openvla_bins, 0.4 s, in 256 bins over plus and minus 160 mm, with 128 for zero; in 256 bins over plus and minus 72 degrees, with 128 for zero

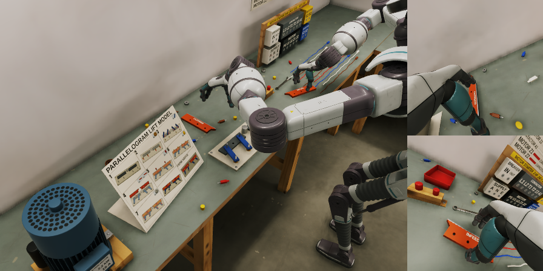R 561 -291 1869, -1 75 66, -47 -59 66, 68, tips 22 13 153, 34 101 155, 9 104 154. L 71 -171 1609, 0 75 66, 89 30 -34, 119, tips 21 13 152, 34 -128 154, 9 -129 155. Base. Camera 1085, 0 -74 -67

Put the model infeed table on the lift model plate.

128 132 131 128 128 128 135 128 130 128 128 127 128 128 126 128 76 109 133 128 131 131 255 128 128 128 128 128 128 128 128 128 128 128 128
